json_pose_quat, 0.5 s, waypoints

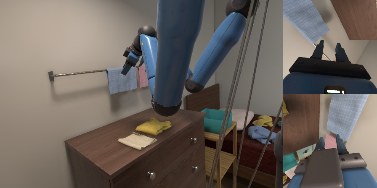R 604 -183 546, 68 0 -73, 69 33 65, 40. L 548 15 545, 77 0 -63, -45 71 -55, 40. Base. Camera -98 546 558, 70 -69 -18, -71 -70 -10
{"right": {"position": [0.604, -0.183, 0.546], "rotation": [0.301, 0.539, 0.758, 0.212], "gripper": 0.040}, "left": {"position": [0.548, 0.015, 0.545], "rotation": [0.395, -0.346, 0.835, -0.166], "gripper": 0.040}, "base": [0.000, 0.000, 0.000]}

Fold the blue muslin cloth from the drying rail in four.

{"right": {"position": [0.644, -0.202, 0.593], "rotation": [0.288, 0.625, 0.677, 0.261]}, "left": {"position": [0.627, 0.003, 0.593], "rotation": [0.297, -0.587, 0.711, -0.249]}}
